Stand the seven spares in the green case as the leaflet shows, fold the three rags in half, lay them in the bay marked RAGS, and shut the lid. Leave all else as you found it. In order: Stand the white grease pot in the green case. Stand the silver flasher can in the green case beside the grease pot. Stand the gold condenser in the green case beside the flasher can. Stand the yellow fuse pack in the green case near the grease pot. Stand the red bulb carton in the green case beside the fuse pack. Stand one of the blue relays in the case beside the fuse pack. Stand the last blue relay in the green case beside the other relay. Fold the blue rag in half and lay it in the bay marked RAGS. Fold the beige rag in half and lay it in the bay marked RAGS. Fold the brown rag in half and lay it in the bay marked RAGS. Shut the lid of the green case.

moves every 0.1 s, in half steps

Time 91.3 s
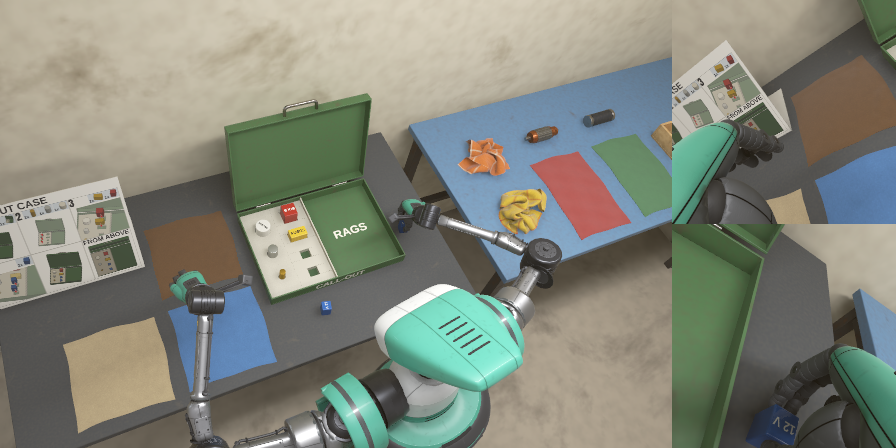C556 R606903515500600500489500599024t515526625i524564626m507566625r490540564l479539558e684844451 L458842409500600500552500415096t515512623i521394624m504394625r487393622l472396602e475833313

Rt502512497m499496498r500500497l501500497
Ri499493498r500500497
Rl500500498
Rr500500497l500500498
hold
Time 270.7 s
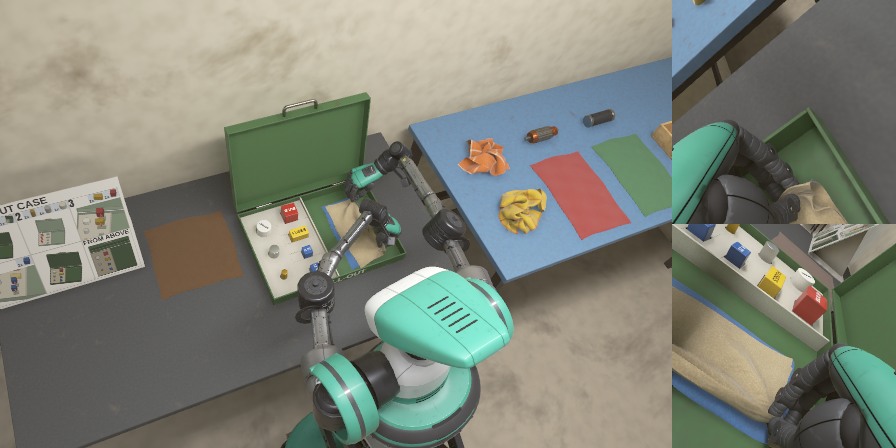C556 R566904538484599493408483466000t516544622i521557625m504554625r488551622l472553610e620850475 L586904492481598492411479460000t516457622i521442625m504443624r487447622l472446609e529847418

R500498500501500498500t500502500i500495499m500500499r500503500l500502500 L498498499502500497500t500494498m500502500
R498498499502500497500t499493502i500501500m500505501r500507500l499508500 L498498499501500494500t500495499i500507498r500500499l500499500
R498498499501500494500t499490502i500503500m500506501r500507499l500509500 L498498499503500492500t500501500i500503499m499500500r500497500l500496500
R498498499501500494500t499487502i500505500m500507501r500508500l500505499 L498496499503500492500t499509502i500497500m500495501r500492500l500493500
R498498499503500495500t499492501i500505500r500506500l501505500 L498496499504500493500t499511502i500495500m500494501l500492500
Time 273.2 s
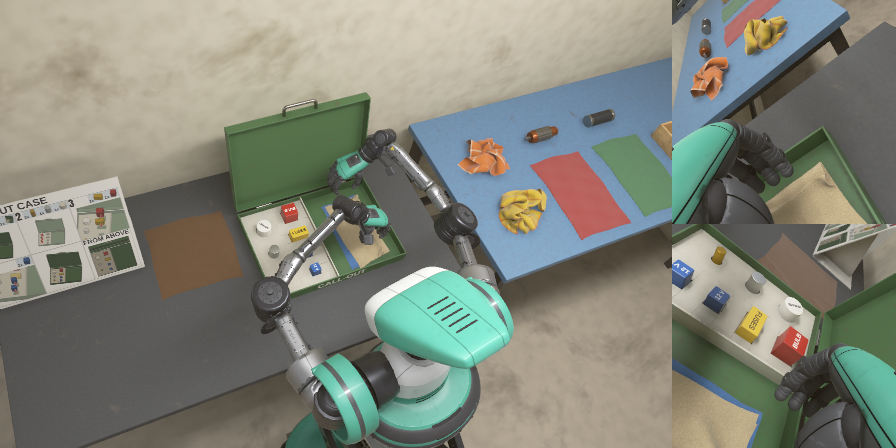C556 R553879528500600500406500465044t515517624i521576625m504576626r488577622l472579609e627845477 L573878482500600500409500458044t515482625i521424626m504423626r487423622l473421609e501838409

R472472478t500498500i500502500m500502500r500502500l500502500 L471472479t500502500i500498500m500498500r500498500
R480478483 L477478483l500499500
R487486490 L489488488
L496492495
hold
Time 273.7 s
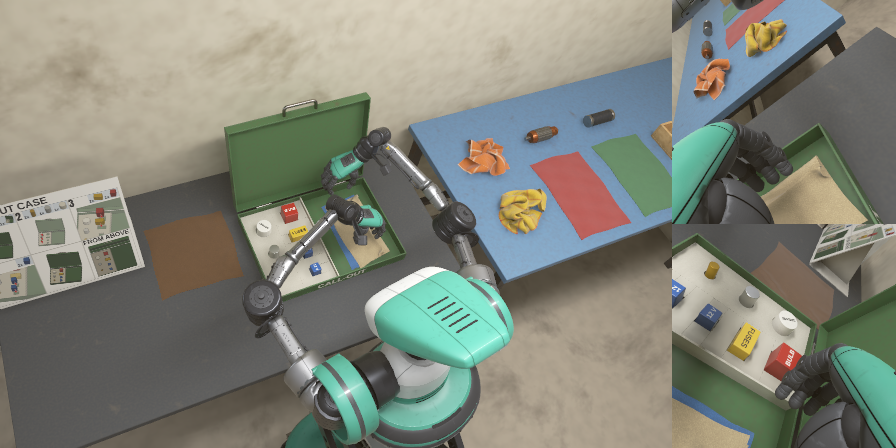C556 R550875525500600500406500465046t515516624i521578625m504577626r488578622l472580609e626844477 L569874479500600500409500458046t515484625i521423626m504422626r487422622l473420609e496836405

hold
L500500500
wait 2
R498500499 L500502500
hold
L500500500
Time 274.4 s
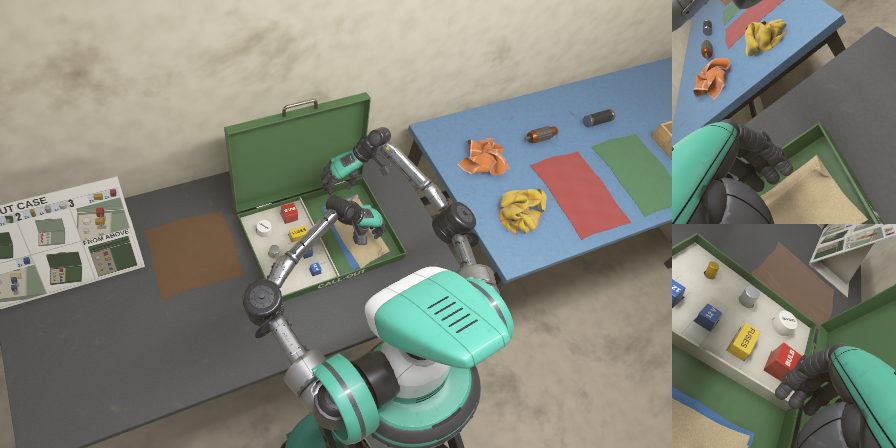C556 R549875526500600500406500465046t515516624i521578625m504577626r488578622l472580609e626844477 L569875480500600500409500458046t515484625i521423626m504422626r487422622l473420609e496836406

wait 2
B500503500
B501510500
B503521500
B505532500
B506542500
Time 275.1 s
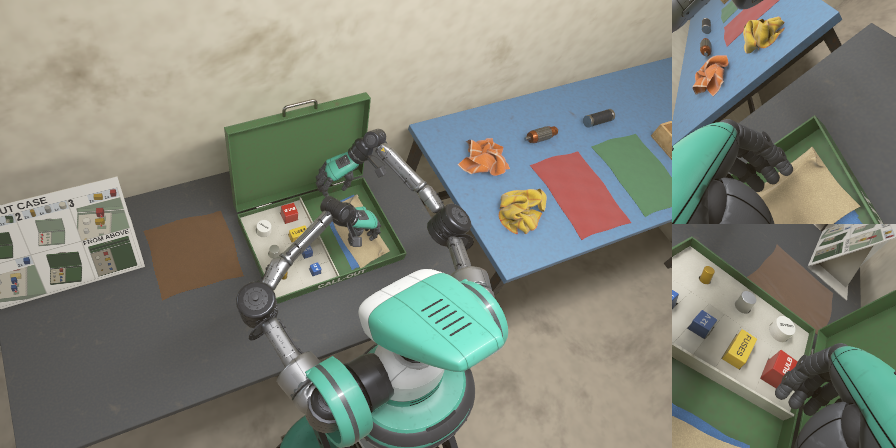C556 R544875523499600500406499465047t515516624i521578625m504577626r488578622l472580609e619844474 L564875477499600500409499458046t515484625i521423626m504422626r487422622l473420609e490836403

B507551500
B508559500
B509564500
B510568500
B511570500
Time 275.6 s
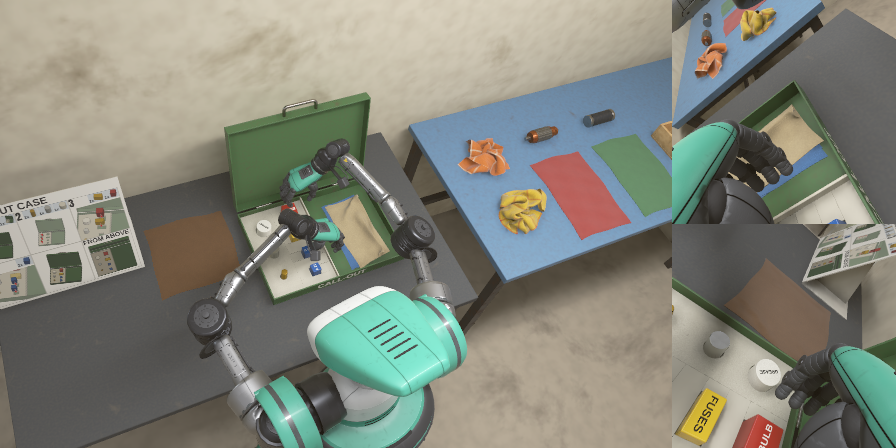C556 R515875510499600500406500465047t515516624i521578625m504577626r488578622l472580609e591844462 L535875464500600500409500458046t515484625i521423626m504422626r487422622l473420609e462836390

B510571500
B510569500
B509566501
B509560501
B507553500
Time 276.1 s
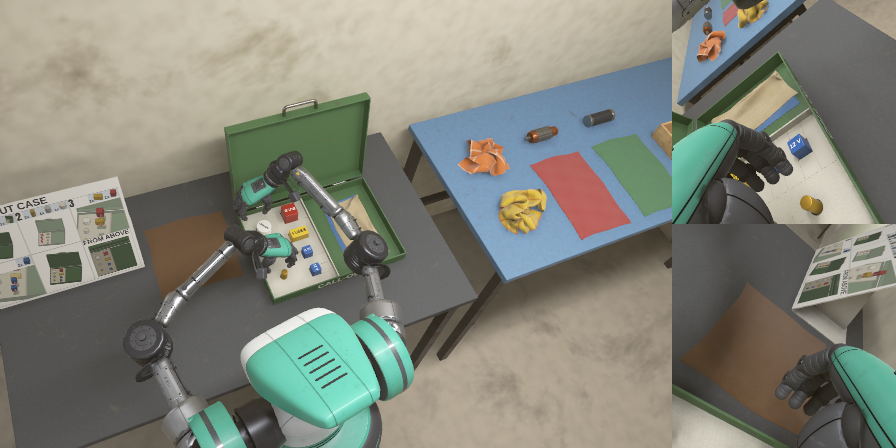C556 R483875496500600500406500465047t515516624i521578625m504577626r488578622l472580609e559844448 L503875450500600500409500458047t515484625i521423626m504422626r487422622l473420609e430836376

B506544500
B505535500
R506498501 B504524500
B502513500
hold
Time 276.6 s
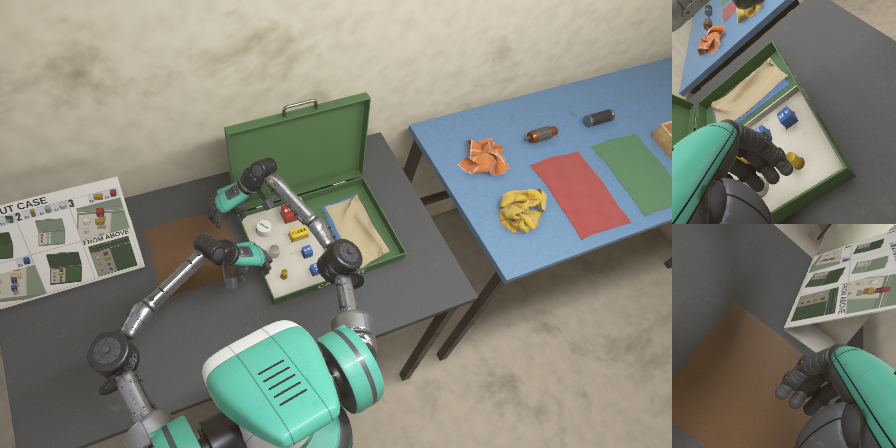C556 R467875489500600500406500465047t515516624i521578625m504577626r488578622l472580609e545843441 L487875443500600500409500458047t515484625i521423626m504422626r487422622l473420609e415836369

hold
hold
hold
hold
hold
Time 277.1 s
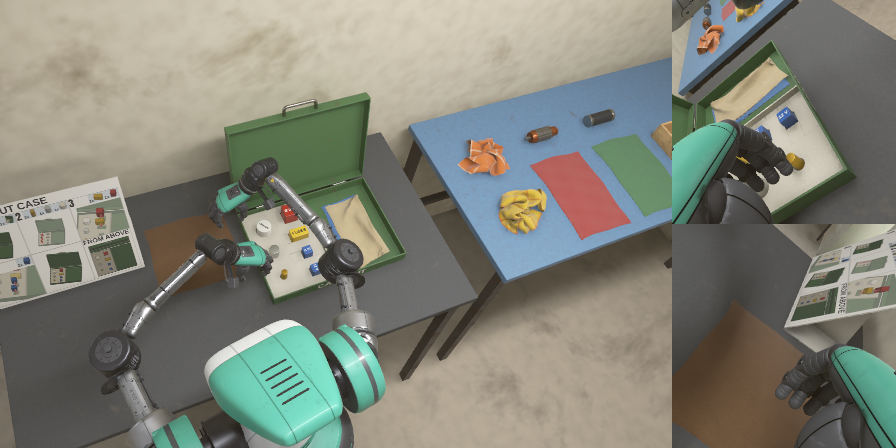C556 R468875490500600500406500465047t515516624i521578625m504577626r488578622l472580609e545844441 L488875444500600500409500458047t515484625i521423626m504422626r487422622l473420609e415836369

hold
hold
L485510505t500501500
L466520512500502500500i500499500r500499500l500499500
L447530516
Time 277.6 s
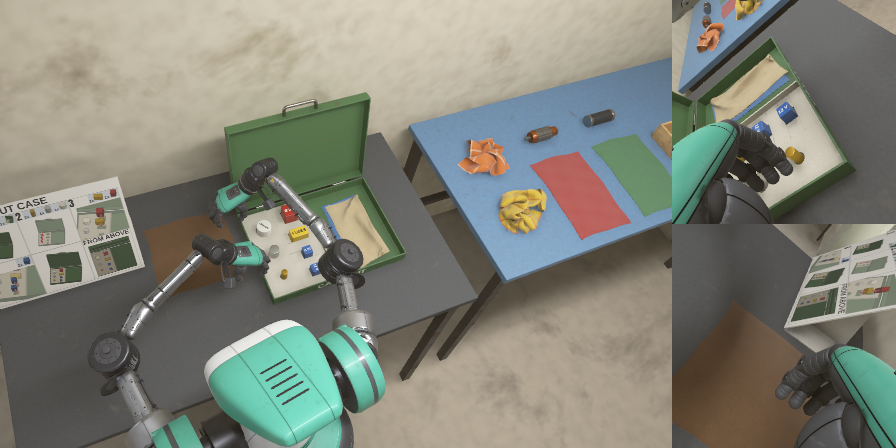C556 R468875489499600500406500465047t515516624i521578625m504577626r488578622l472580609e545844441 L485877445500600500409500458047t515484625i521422626m504422626r487422622l473419609e415838369

L438536520500502500500t500501500i500499500m500499500
L434540522500504500500
L436542523t500501500i500499500r501499500l500499500
L434540522502504501500
L434540522t500501500i500499500m500499500r500499500l500499500
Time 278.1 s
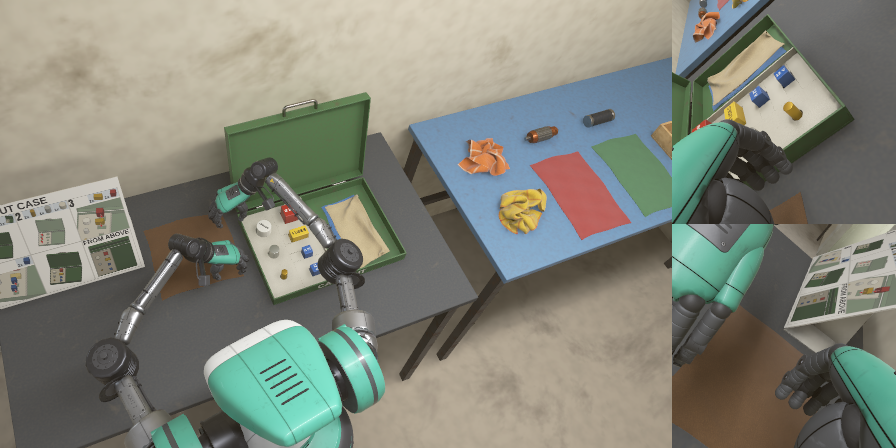C556 R468875490500600500406500465047t515516624i521578625m504577626r488578622l472580609e545844441 L469886451500600500408500461049t515485625i521421626m504421626r488421622l473418609e413844367

L434540522500502500500e504512500
L435540521500502500500t500501500i500499500r500499500l500499500
L441540519500504500500
L449542517
L463542514
